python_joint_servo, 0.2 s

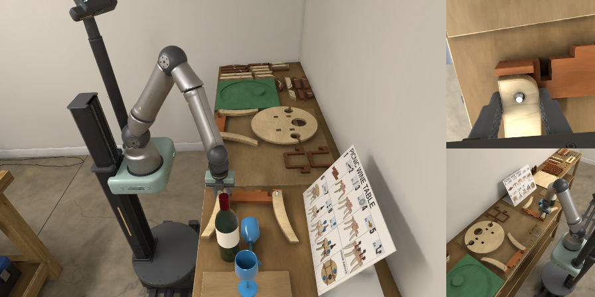R joints -4 30 -35 128 35 34 35, 394 -162 41, -1 4 -100, 100 -5 -1, 40. Torso joints 540. Base. Camera 501 -976 929, -8 78 -62, 100 4 -8
arm.servo_j([-0.075, 0.521, -0.607, 2.227, 0.611, 0.587, 0.617])
arm.gripper.move(0.040)
torso.move(0.540)
base.move(0.000, 0.000, 0.000)

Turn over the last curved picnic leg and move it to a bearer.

arm.servo_j([-0.069, 0.530, -0.599, 2.228, 0.619, 0.577, 0.612])
arm.gripper.move(0.000)
